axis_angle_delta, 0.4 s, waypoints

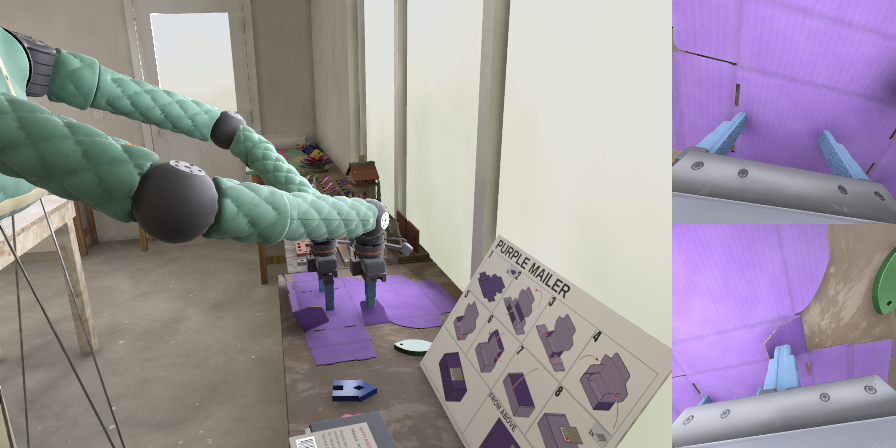R 883 46 44, 0 0 -100, 15 -99 0, 0. L 779 151 15, 0 0 -100, 14 -99 0, 100. Base. Camera 779 -999 560, 3 96 -29, 100 -4 -4

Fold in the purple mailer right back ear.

right position: -0.1 0.5 -1.6; rotation: 0.78 -0.54 0.32 0.1
left position: -0.3 0.1 -1.7; rotation: 0.96 0.25 -0.16 1.5; gripper: 10.1
base: 0.0 0.0 0.0
